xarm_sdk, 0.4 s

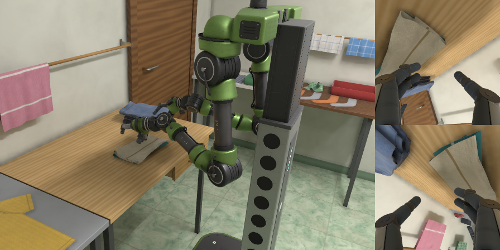R 525 -112 940, 68 29 -67, -68 59 -43, 66, tips 0 -42 146, 12 41 147, -12 41 147. L 527 113 936, 68 -28 -67, 68 59 44, 66, tips 0 42 146, 12 -41 147, -12 -41 146. Base. Camera -331 1253 1631, 41 -82 -41, -88 -46 5
right.set_servo_cartesian([525.4, -112.3, 940.3, -147.2, 36.6, -109.7])
right.set_gripper_position(442)
right.move_thumb(0.0, -41.9, 145.6)
right.move_index(11.5, 40.7, 146.7)
right.move_middle(-11.5, 40.6, 146.6)
left.set_servo_cartesian([527.4, 112.7, 935.7, 146.9, 36.7, 110.1])
left.set_gripper_position(443)
left.move_thumb(0.0, 42.0, 145.6)
left.move_index(11.5, -40.7, 146.7)
left.move_middle(-11.5, -40.7, 146.4)
base.move(0.0, 0.0, 0.0)

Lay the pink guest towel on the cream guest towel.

right.set_servo_cartesian([563.4, -115.8, 965.7, -149.4, 56.5, -116.4])
right.set_gripper_position(445)
right.move_thumb(0.0, -42.6, 145.6)
right.move_index(11.5, 40.5, 146.7)
right.move_middle(-11.5, 41.4, 146.7)
left.set_servo_cartesian([565.0, 117.7, 958.6, 148.9, 56.1, 116.1])
left.set_gripper_position(444)
left.move_thumb(0.0, 42.3, 145.6)
left.move_index(11.5, -40.5, 146.7)
left.move_middle(-11.5, -40.5, 146.4)
base.move(0.2, 0.0, 0.0)
